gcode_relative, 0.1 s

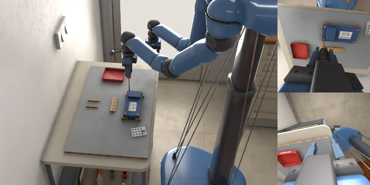R 310 -453 101, 0 0 -100, -100 9 0, 50. L 448 -188 189, 0 0 -100, 19 98 0, 33. Base. Camera 376 1392 1468, 1 -74 -67, -100 -1 0

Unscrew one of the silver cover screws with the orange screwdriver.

T2 G91 G1 X-0.3 Y0.1 Z-0.5 A0.0 B0.1 C11.7 S0.0
